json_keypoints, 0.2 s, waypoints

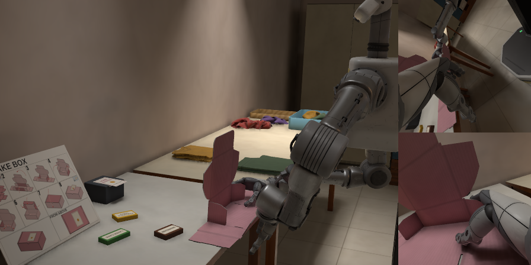R 518 -73 811, 29 84 -46, 94 -15 31, 69, tips 12 12 134, 25 99 135, 7 95 135, -12 90 131. L 327 274 798, 36 -6 -93, 1 100 -6, 104, tips 9 10 133, 25 -112 135, 7 -113 136, -11 -113 131. Base. Camera -40 1653 1429, 38 -90 -19, -92 -40 2
{"right": {"points": [483.3, -174.4, 865.7, 476.2, -66.9, 796.9, 559.3, -80.1, 824.6], "thumb": [12.3, 12.4, 133.7], "index": [24.6, 99.1, 134.8], "middle": [6.5, 95.2, 135.1], "ring": [-11.6, 89.8, 131.1]}, "left": {"points": [284.0, 280.8, 909.6, 327.8, 335.3, 794.0, 326.9, 211.8, 801.8], "thumb": [8.7, 10.3, 132.8], "index": [24.7, -112.2, 134.7], "middle": [6.7, -112.6, 135.7], "ring": [-11.4, -112.9, 131.2]}, "base": [0.0, 0.0, 0.000]}

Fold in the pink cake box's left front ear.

{"right": {"points": [481.7, -171.3, 855.9, 474.9, -64.5, 784.4, 561.3, -78.2, 816.6], "thumb": [11.3, 5.4, 133.5], "index": [24.7, 96.5, 135.3], "middle": [6.5, 93.3, 135.4], "ring": [-11.5, 90.8, 131.1]}, "left": {"points": [284.9, 280.5, 909.1, 328.5, 334.8, 793.6, 327.6, 211.4, 801.3], "thumb": [9.1, 10.4, 132.8], "middle": [6.7, -112.7, 135.7], "ring": [-11.3, -113.1, 131.1]}}
